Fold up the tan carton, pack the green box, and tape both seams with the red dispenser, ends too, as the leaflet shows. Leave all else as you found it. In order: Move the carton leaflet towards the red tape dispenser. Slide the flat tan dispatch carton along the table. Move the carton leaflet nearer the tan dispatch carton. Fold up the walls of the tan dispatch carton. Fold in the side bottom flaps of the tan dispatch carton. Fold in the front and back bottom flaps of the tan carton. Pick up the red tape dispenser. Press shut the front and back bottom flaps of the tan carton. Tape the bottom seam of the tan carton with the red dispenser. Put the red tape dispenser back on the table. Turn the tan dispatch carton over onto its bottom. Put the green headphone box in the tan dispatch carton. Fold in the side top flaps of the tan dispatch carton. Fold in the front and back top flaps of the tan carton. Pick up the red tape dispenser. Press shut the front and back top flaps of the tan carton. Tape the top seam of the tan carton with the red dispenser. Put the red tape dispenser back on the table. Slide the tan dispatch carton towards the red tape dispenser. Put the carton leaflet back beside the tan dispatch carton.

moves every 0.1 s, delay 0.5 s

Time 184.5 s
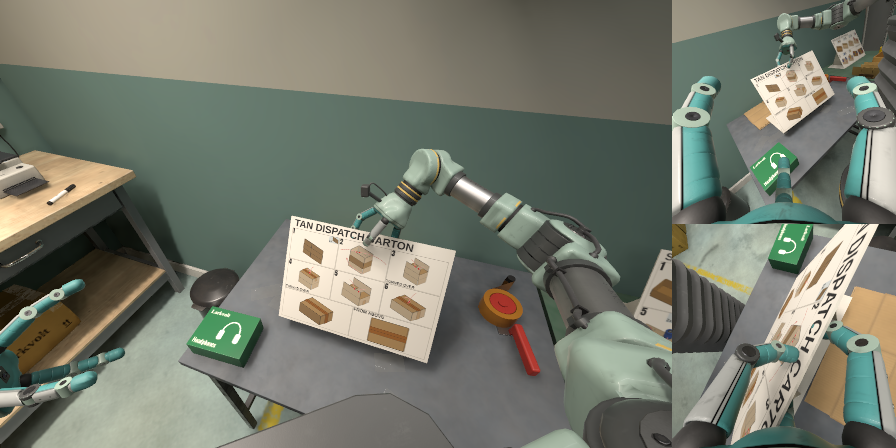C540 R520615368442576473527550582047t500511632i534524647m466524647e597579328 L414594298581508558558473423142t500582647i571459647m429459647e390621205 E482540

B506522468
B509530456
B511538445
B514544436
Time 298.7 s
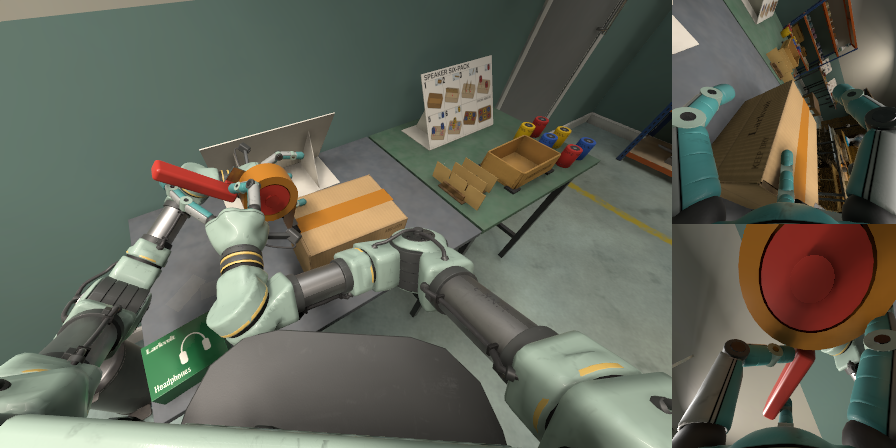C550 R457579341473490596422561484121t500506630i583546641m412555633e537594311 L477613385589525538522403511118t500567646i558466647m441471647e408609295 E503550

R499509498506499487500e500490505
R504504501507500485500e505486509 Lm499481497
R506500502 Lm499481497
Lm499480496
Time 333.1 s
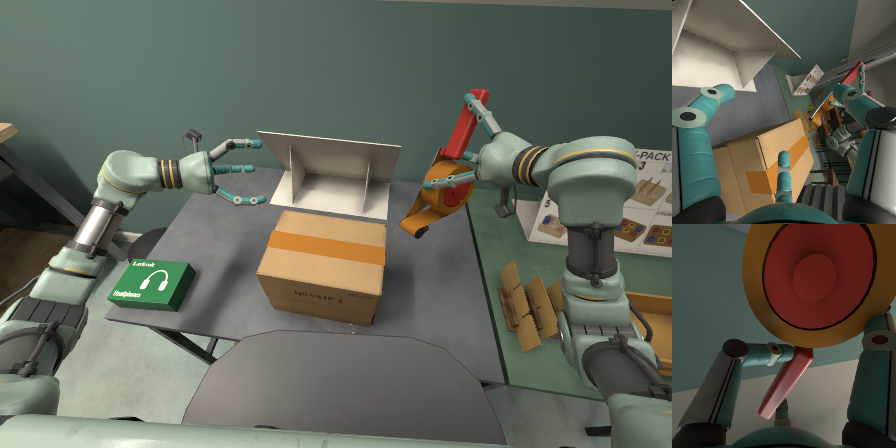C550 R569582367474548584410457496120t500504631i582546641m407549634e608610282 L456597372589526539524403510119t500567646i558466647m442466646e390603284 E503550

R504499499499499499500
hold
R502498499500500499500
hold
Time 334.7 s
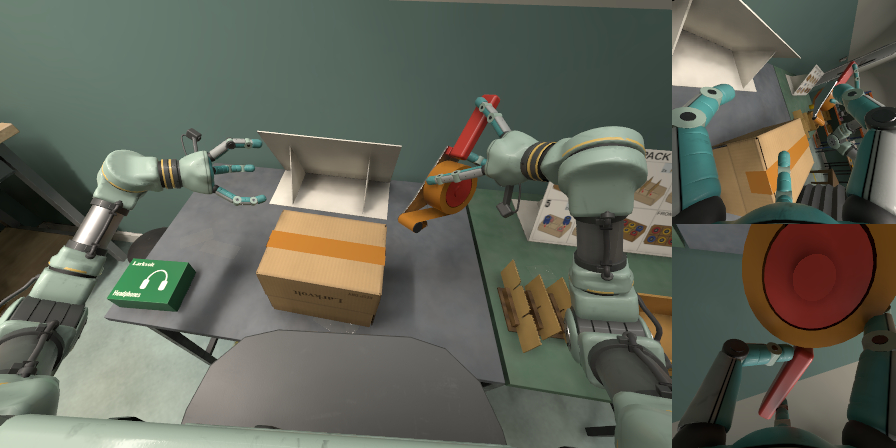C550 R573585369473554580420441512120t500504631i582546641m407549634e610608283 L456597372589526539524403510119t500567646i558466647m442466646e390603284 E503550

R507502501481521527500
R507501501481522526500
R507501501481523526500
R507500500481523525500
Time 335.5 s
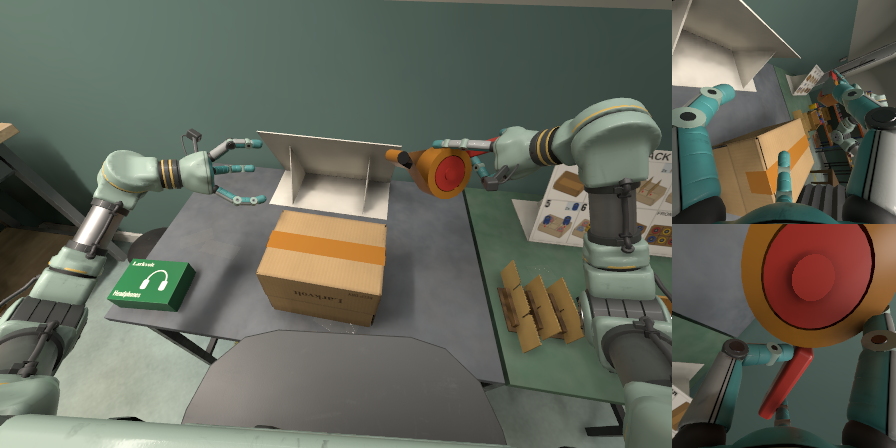C550 R577589371468568566487428568119t500504632i582546641m407549634e613600287 L456597372589526539524403510119t500567646i558466647m442466646e390603284 E503550

R508498498480525522500
R507497498481525522500
R507496498481525522500
R507496498480526521500
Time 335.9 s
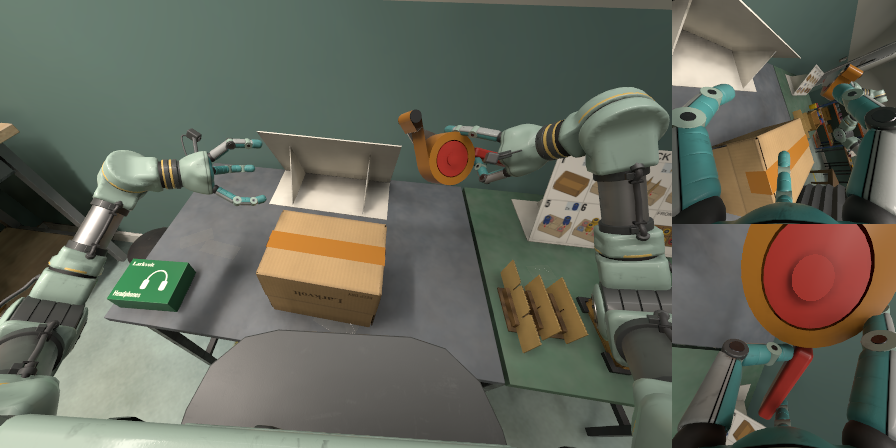C550 R580590371465573559527448581119t500504632i582546642m407550633e616596288 L456597372589526539524403510119t500567646i558466647m442466646e390603284 E503550

R507496497480526521500e505486503
R507495497480526520500
R507494497480526519500
R507493497480526519500
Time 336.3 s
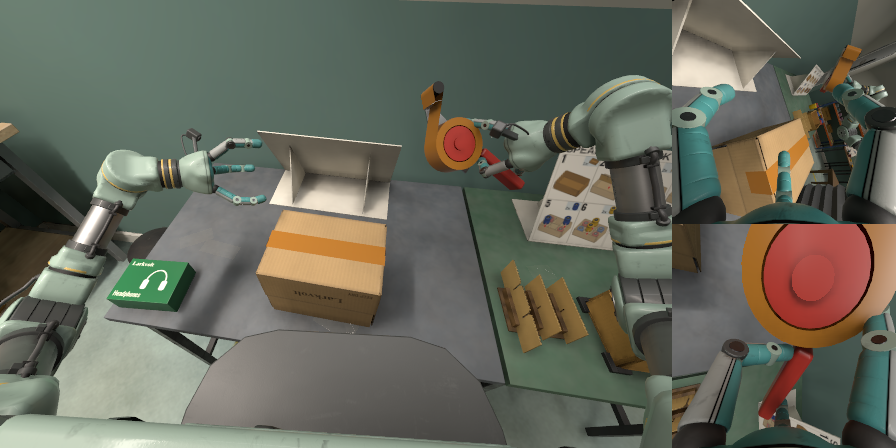C550 R582590371462577551561479576119t500504632i582546642m407550633e619590289 L456596372589526539524403510119t500567646i558466647m442466646e390603284 E503550

R507493496480526518500
R506493496480526518500
R506496497480525516500
R502514500483518508500e495498507
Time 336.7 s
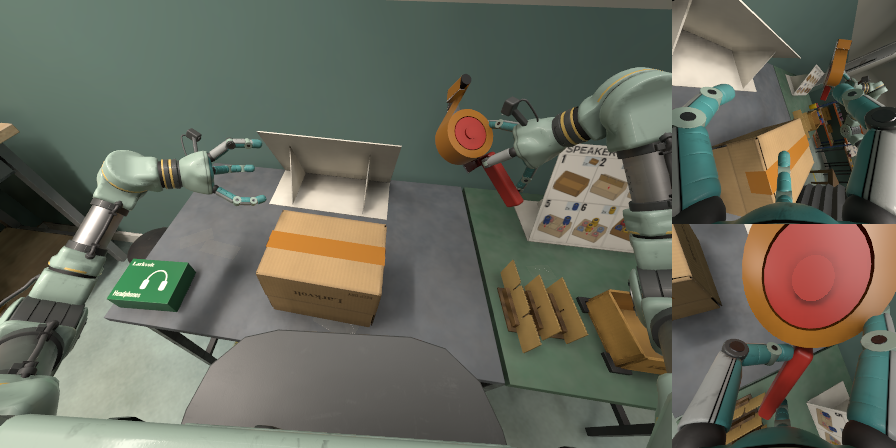C550 R584590371458579544583514554120t500504631i582546642m407550633e622585289 L456597372589526539524403510119t500567646i558466647m442466646e390603284 E503550

R497536503487509499500e487509511
R493554505489502493500e480518514
R492559506490500491500e478520514
R493560505490500490500
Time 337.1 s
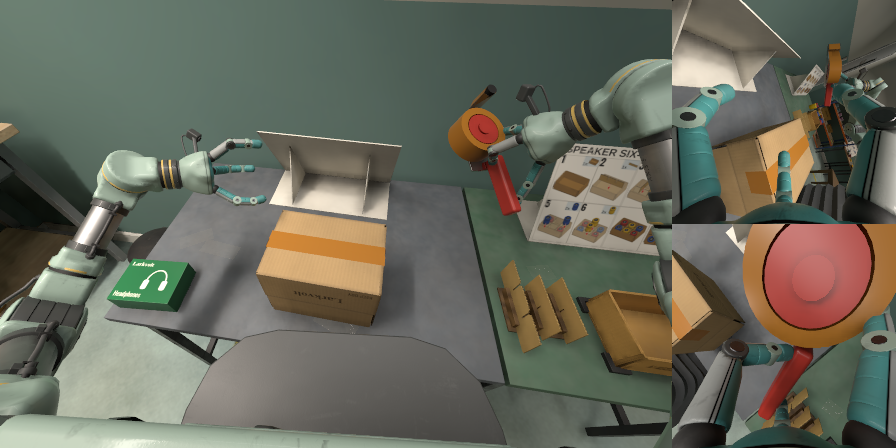C550 R587589370454581538589542519120t500504631i582546641m407550633e625578288 L456597372589526539524403510119t500567646i558466647m442466646e390603283 E503550

R493559505491500490500
R494559505491500490500
R493559506491500490500
R493559506491500490500
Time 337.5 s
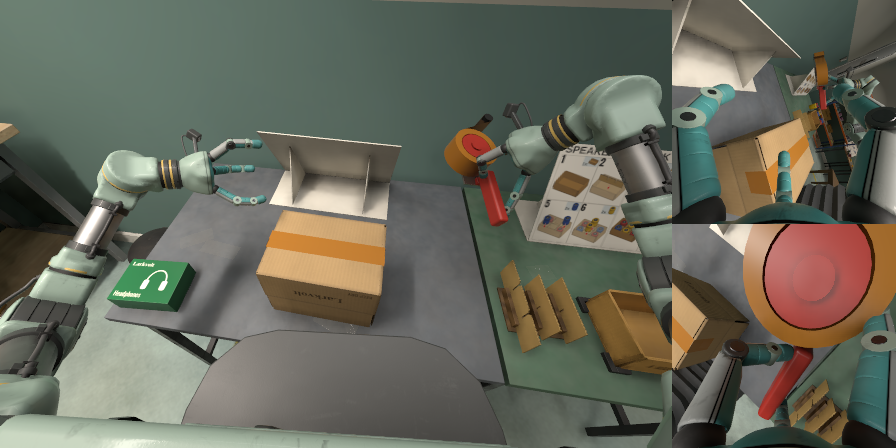C550 R586602371458586528590544500120t500504631i582546641m407550633e623580291 L456597372589526539524403510119t500567646i558466647m442466646e390603284 E503550

R493558505491500491500
R495554503494500493500
R498550501
R500546499
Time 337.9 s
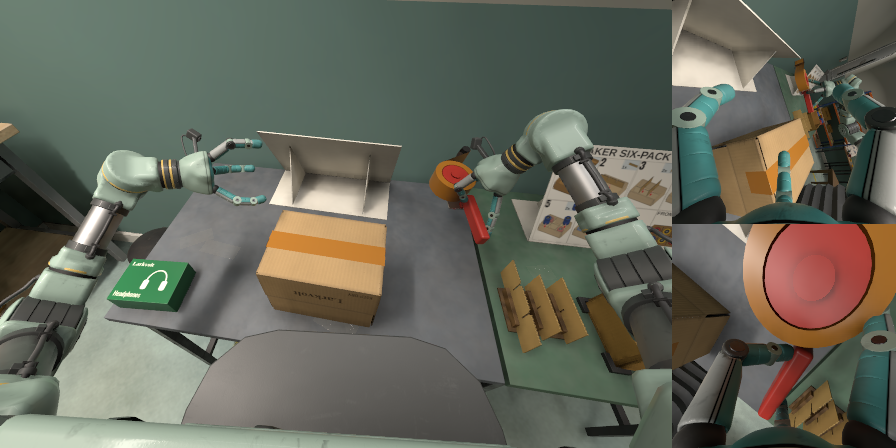C550 R584624373468593516594533495120t500504631i582546641m407549633e615586295 L456597372589526539524403510119t500567646i558466647m442466646e390603283 E503550

R500543498
R500531498
R500520499
R500510499
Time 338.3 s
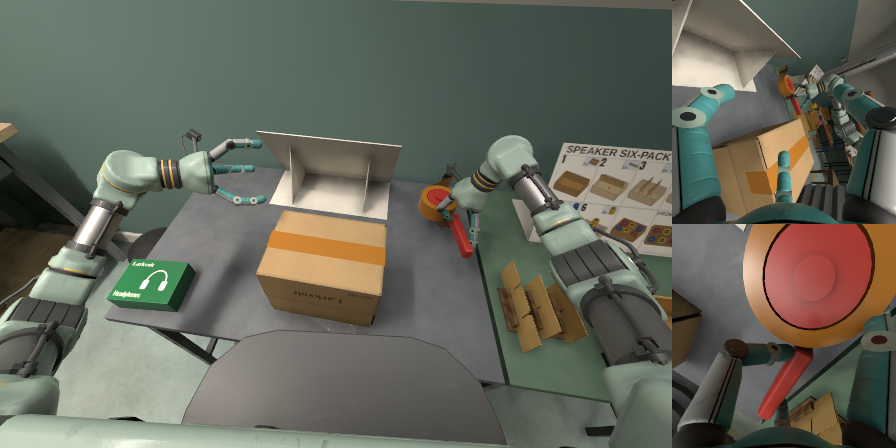C550 R582645375477597505597523493120t500504631i582546641m407549633e604591301 L456597372589526539524403510119t500567646i558466647m442466646e390603283 E503550

R500507499
R500503498
R500501498
hold
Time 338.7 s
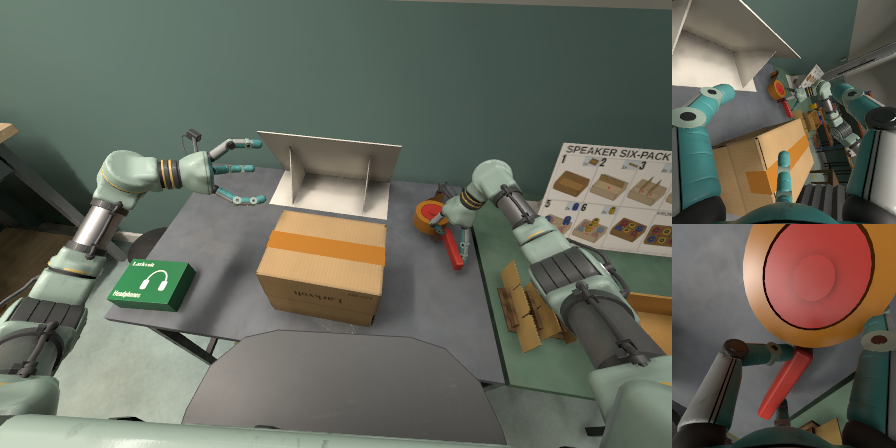C550 R582660375478597505597522493120t500504631i582546641m407549633e599596301 L456597372589526539524403510119t500567646i558466647m442466646e390603283 E503550

hold
Rt500498502m504504500
R500499498t500488503m503508498
Rt500490501m503510497
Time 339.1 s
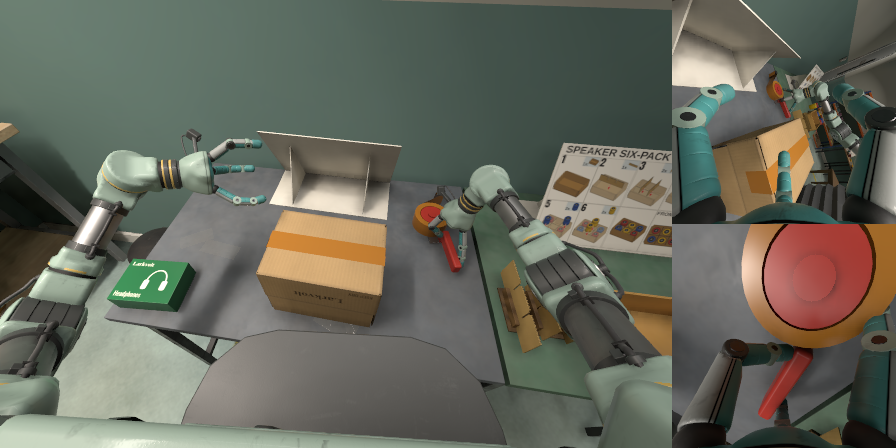C550 R582663375478597506597522493120t500504631i582546641m407549633e598597301 L456597372589526539524403510119t500567646i558466647m442466646e390603283 E503550

Rt500490501i495492504m503507498
R500500498499500499500t500489501m500498501
Rt500486503m499494502
Rt500485504m498494502
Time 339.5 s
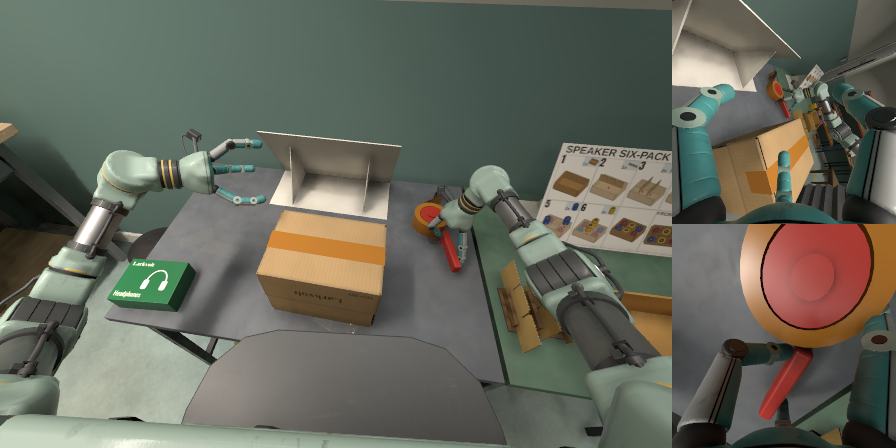C550 R582663375478597507597522493117t500502633i582544642m409552634e598597301 L456597372589526539524403510119t500567646i558466647m442466646e390603284 E503550

Rt500484504m499496501
Rt500488503
hold
hold
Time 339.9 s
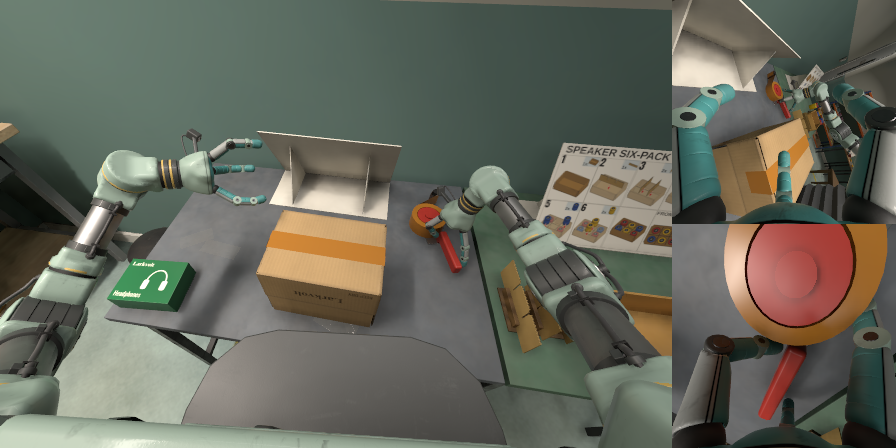C550 R582663375479598506597522492120t500488634i578535646m411557632e597598301 L456597372589526539524403510119t500567646i558466647m442466646e390603284 E503550

hold
Rt500501499
hold
hold
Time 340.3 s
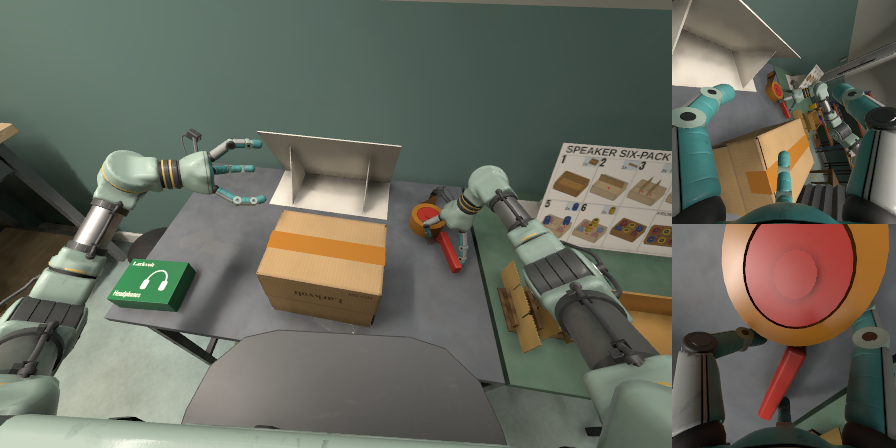C550 R582663375479598506597521492130t500470639i578535646m410552634e597597301 L456597372589526539524403510119t500567646i558466647m442466646e390603284 E503550

R499498499t500501499
R498498499
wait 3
R506498499
R510495499
R511477499
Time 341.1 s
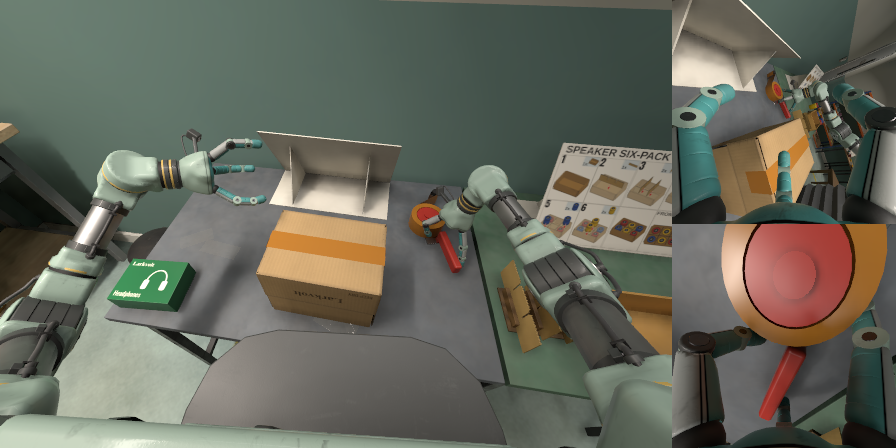C550 R582663375479598506597521492130t500471638i578535646m410552634e597597302 L456597372589526539524403510119t500567646i558466647m442466646e390603284 E503550

R507457498t500499503
R503441498501500501500t500498505
R501437497502500502500t500498506
R503437495504500504500t500498504
R505437493507500507500t500499503
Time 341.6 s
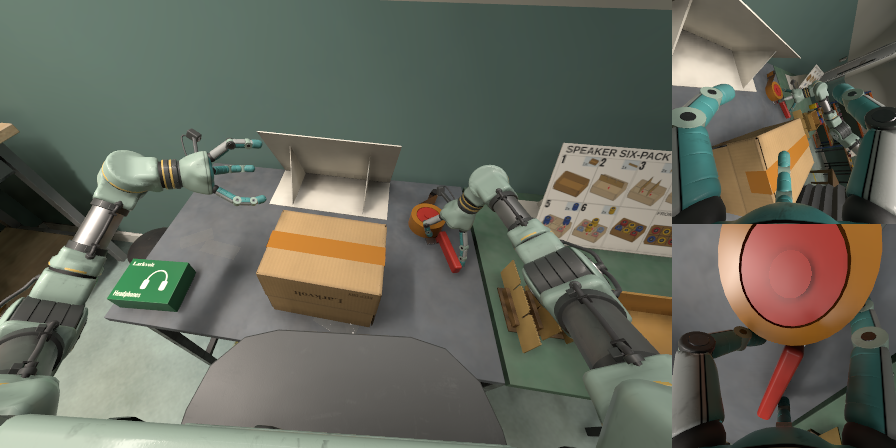C550 R583663376479598505597521492129t500471638i577534647m410552634e597597302 L456597372589526539524403510119t500567646i558466647m442466646e390603284 E503550

R507438491509500509500e527487487
R507437491510500510500e525487486
R507437491510500510500
R507438492510500509500
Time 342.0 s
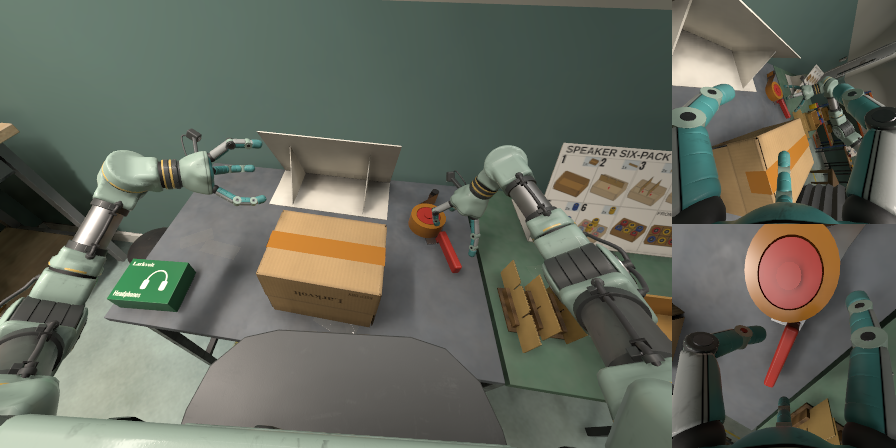C550 R585647375478597507597522493130t500469642i577533647m410552634e603592301 L456597372589526539524403510119t500567646i558466647m442466646e390603284 E503550

R506438492510500510500t500500499
R506438492511500510500
R507438491511500510500e516483492
R506441492510500509500t500501500e512484494
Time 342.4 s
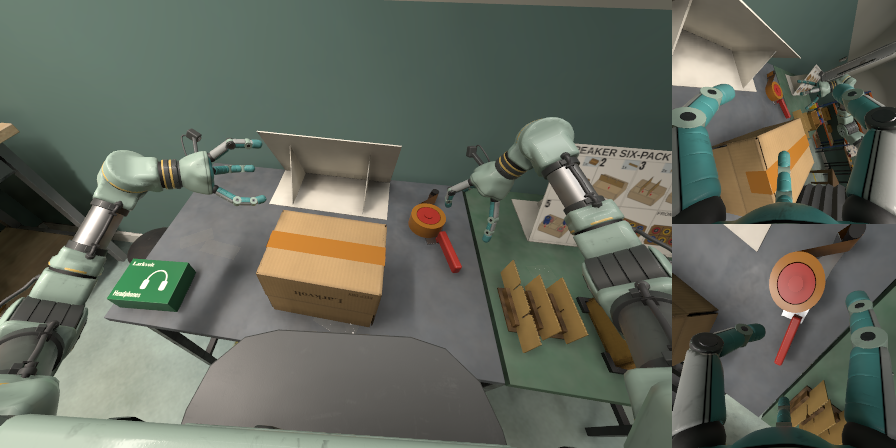C550 R587625374470594516595531495131t500468645i577533647m410552634e614587296 L456597372589526539524403510119t500567646i558466647m442466646e390603284 E503550

R504459494
R501478497503499503500
R500494498
hold
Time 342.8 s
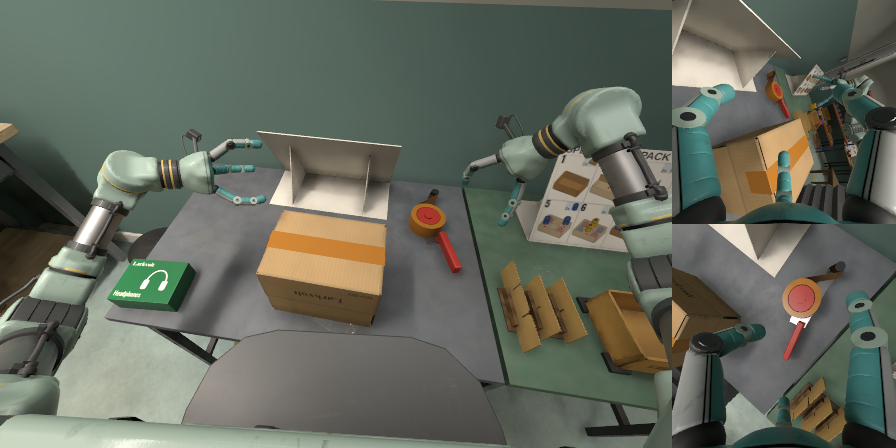C550 R588604372460587528591542500131t500468644i577533647m410552634e622580291 L456597372589526539524403510119t500567646i558466647m442466646e390603284 E503550

hold
hold
hold
B500502495
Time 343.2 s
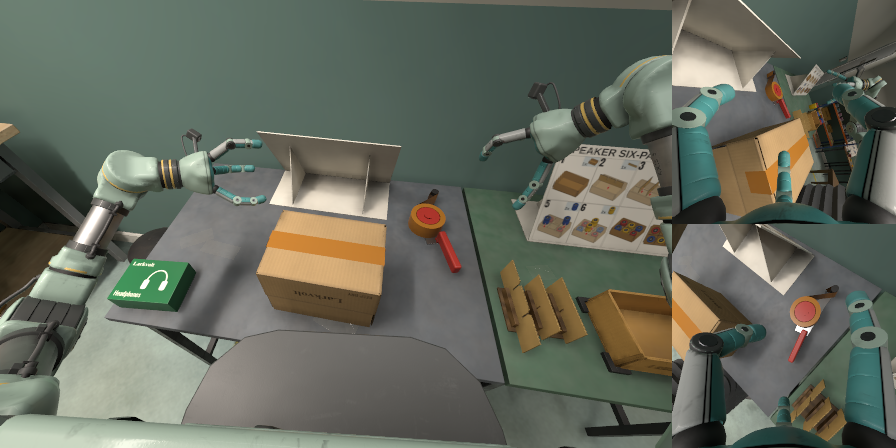C550 R590588370453581535587549504130t500469644i577533647m410552634e626576289 L456597372589526539524403510119t500567646i558466647m442466646e390603284 E503550

B500508481
B501516462
B501521450
B501522448
B501518458
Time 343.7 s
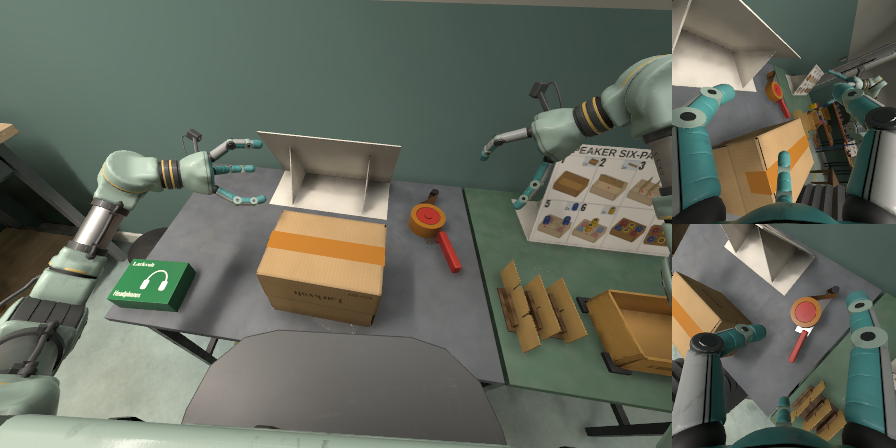C550 R590588370452581535587549504130t500469644i577533647m410552634e626576289 L456597372589526539524403510119t500567646i558466647m442466646e390603284 E503550

B501510475
hold
hold
hold
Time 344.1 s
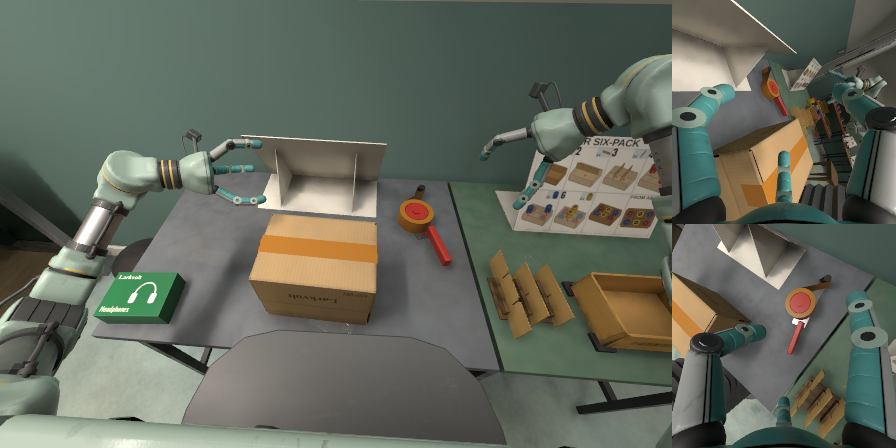C550 R590588370452581535587549504130t500469644i577533647m410552634e625576289 L456597372589526539524403510119t500567646i558466647m442466646e389603284 E503550

hold
hold
hold
hold
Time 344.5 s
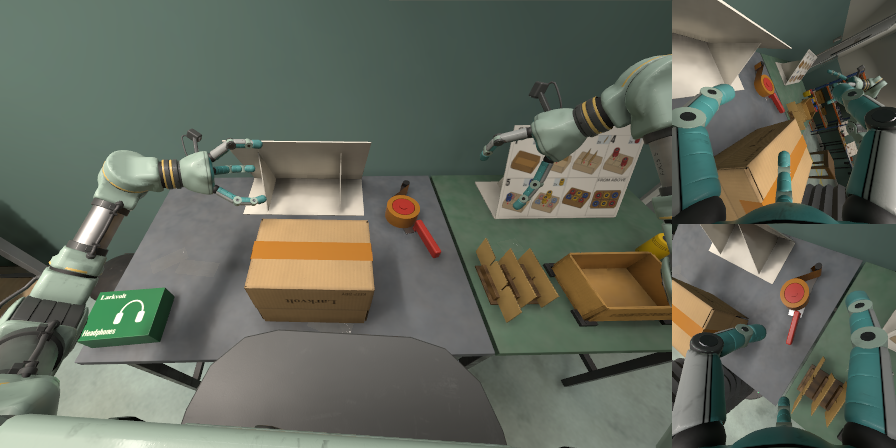C550 R590588370453581535587549504130t500469644i577533647m410552634e627576289 L457597372589525539523403510119t500567646i558466647m442466646e391603284 E503550

hold
hold
R495505497506490493500t500477505i492506500m521488513 L498486493487498498500t500502500i502500500m499499500
R489511495512480486500t500452503i494508500m519489513 L495473488475496495500
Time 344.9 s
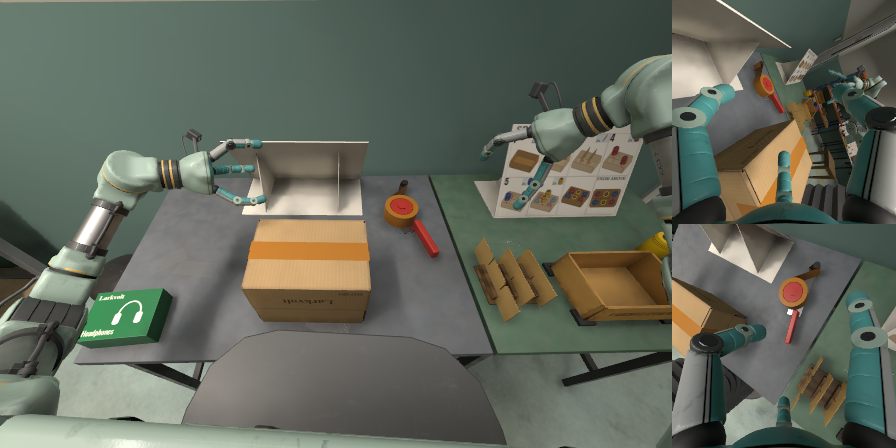C550 R590588370452581535587549504130t500469644i577533647m410552634e626576289 L456597372589526539524403510119t500567646i558466647m442466646e389603284 E503550

R483516494516472481500 L492465484465495493500
R483517493517470479500 L492467483462495492500
R483516493517470479500t500489497e487521504 L492471483462495492500
R484516493516469480500e487522502 L492475483462495492500
